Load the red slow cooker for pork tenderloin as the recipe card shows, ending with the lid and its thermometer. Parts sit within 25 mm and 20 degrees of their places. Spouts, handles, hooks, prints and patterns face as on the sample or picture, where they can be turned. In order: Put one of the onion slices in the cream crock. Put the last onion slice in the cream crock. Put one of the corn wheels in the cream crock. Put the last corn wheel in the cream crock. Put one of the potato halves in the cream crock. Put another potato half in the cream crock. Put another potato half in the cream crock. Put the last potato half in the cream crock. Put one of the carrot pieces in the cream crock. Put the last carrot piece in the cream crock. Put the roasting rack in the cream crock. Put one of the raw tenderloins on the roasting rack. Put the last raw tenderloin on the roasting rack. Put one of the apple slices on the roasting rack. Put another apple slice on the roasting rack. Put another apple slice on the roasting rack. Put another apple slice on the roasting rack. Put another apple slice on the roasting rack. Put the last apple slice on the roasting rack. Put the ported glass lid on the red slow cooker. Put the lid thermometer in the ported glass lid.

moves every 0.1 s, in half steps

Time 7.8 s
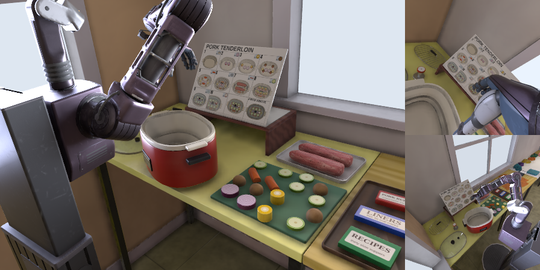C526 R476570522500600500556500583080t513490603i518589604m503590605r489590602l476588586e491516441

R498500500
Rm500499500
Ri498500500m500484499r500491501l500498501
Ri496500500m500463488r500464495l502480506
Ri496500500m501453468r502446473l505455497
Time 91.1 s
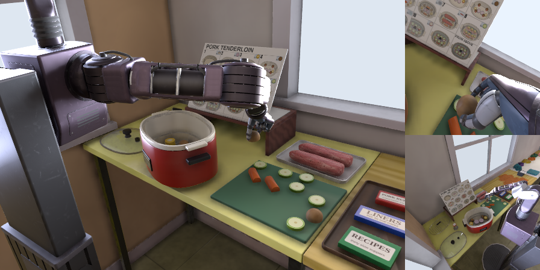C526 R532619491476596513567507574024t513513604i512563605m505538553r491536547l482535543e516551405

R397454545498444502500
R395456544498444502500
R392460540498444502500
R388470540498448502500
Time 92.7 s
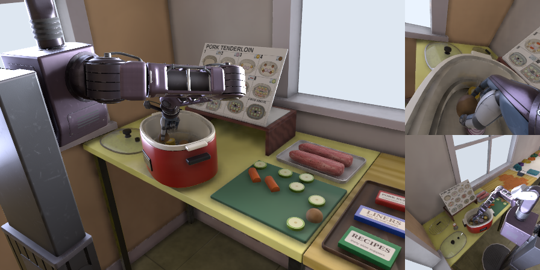C526 R452632522472596491504511599024t513513604i512563605m505538553r491536547l482535543e512565458

R456548518
R477532509
R490520503
R494508501
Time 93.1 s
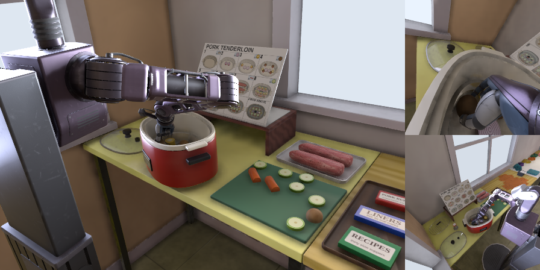C526 R448638524472596491504510599024t513513604i512563605m505538553r491536547l482535543e508572463

hold
hold
hold
R498516498
R498532498e494514499
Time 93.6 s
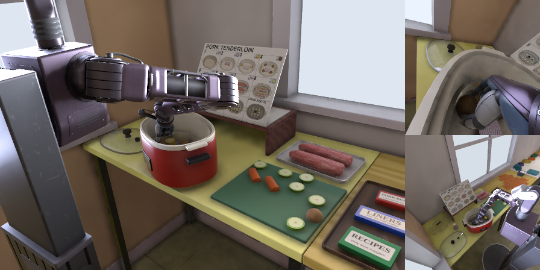C526 R447639524472596491504510599024t513513604i512563605m505538553r491536547l482535543e508573462

R498536500
R498530500
R498526500
R498522498t500510499i501491499
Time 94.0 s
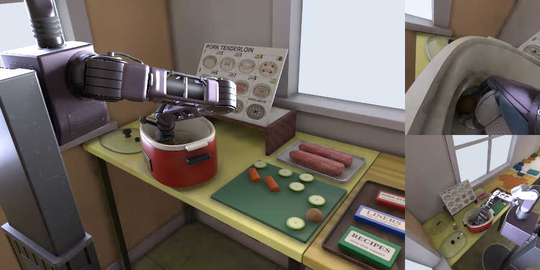C526 R447645524472596491504510599024t513513604i512563605m505538553r491536547l482535543e506577462

R498514500t500503500i500497500
R498506500t500499500i500501500
Rt500497500i500503500
Rt500495500i500505500
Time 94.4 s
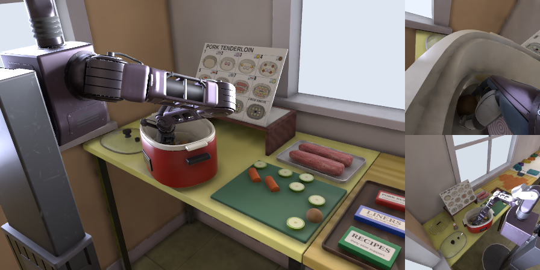C526 R447647524472596491504510599027t513511604i512565605m505538553r491536547l482535543e506578462

Rt500492500i500509500m500499504r500500503l500499503
Rt500494500i500510500m500498506r500499503
Rt500497500i501510499m500499506r500498506l501498505
Rm500500505r500500504l500500503
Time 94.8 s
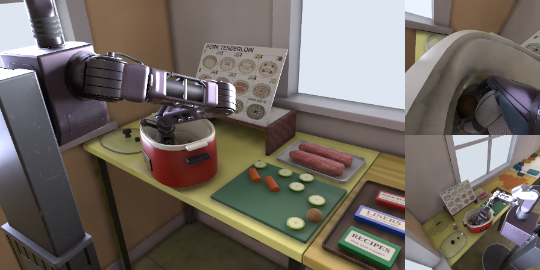C526 R447647524472596492504510599037t513505604i513574605m505536558r491534550l482534546e506578462

Rt500501500i500505499m500501504r500500503
Ri500502500r500500502l500500501
Rr500500502
Ri499500500l501500501
Ri499499500r500500501
Ri499498500l500500501
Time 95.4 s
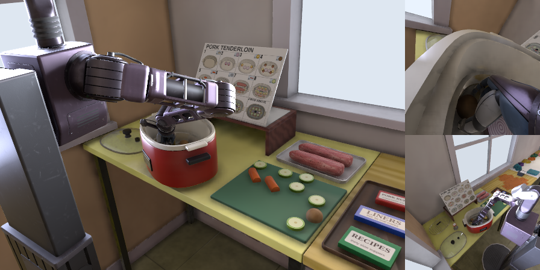C526 R447647524472596492504510599038t513506604i513577605m505537562r491534555l482534549e506578462

Ri500497501r500499501
R500490498i500497501
R504470498i500496501
R516448496i500498500
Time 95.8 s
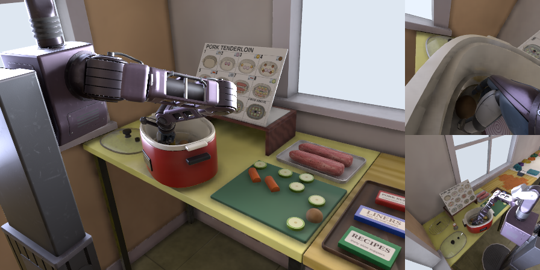C526 R448643523472596491504510599037t513506604i513573606m505537562r491533556l481533549e507577462

R530434494
R547426490e535430471
R565420488e539418459
R579420484e538414447
